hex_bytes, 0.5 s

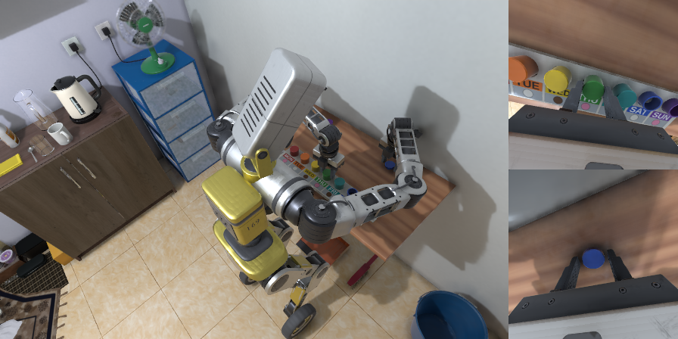R 392 1027 783, 0 100 0, 54 0 -84, 51. L 141 1001 750, 1 100 0, 69 0 -73, 37. Base. Camera 1047, -12 78 62, 99 15 0

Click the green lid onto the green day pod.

8008008008008008008938007FF769800800800BCE800800800
